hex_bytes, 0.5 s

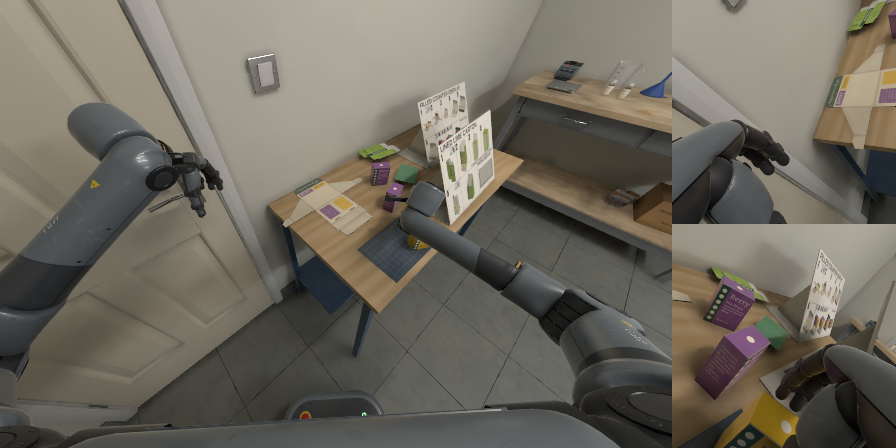R 262 543 553, 8 98 18, 37 -19 91, 54, tips 17 10 124, 27 81 125, 6 80 125, -16 81 121. L -304 355 400, 0 100 -5, 5 -5 -100, 80, tips 17 1 124, 28 -95 125, 6 -97 124, -17 -95 121. Base. Camera 639, 0 75 66, 100 0 0

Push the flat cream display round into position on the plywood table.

82783D63580382E7AF4C57FE77D80481888880280089F8017E98908029F768DA9E7A28088015528027B97FF7F885F7FC80086080080985F7FF800800800
